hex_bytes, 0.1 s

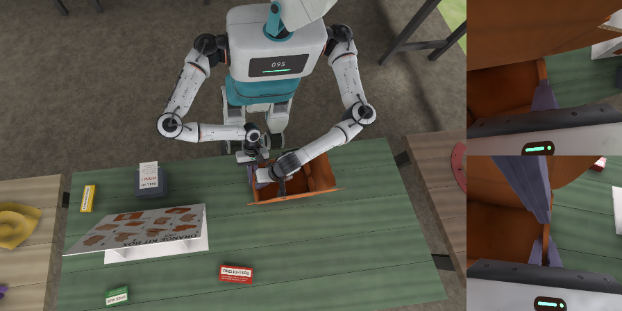R 102 1029 261, 9 84 -54, -99 0 -16, 10. L 117 962 229, -27 96 -4, -95 -27 -15, 0. Base. Camera 1053, 1 94 35, 100 -1 0

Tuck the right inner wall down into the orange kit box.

800800800800800800EF78017EF821800800800FDA800800800
